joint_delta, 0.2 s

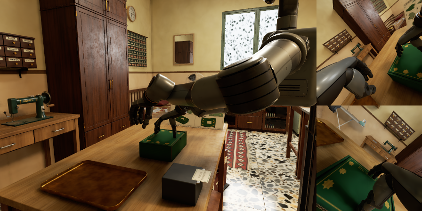R joints 28 31 -58 108 -1 -75 69, 548 -31 95, 13 0 -99, 99 4 13, 85, tips 17 -4 124, 28 98 125, 6 98 125, -17 98 121. L joints 21 74 -40 126 36 -38 39, 562 188 199, 24 -11 -97, -85 46 -26, 20, tips 17 -28 124, 25 -65 124, 6 -66 124, -14 -65 121. Torso joints 694. Camera 149 899 400, 42 -89 -15, -91 -42 -1

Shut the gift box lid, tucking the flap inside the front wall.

R499500498499496502502499t501500500i500500500m500500500r500500500 L504497498499502493501500t500500500i500500500m500500500r500500500
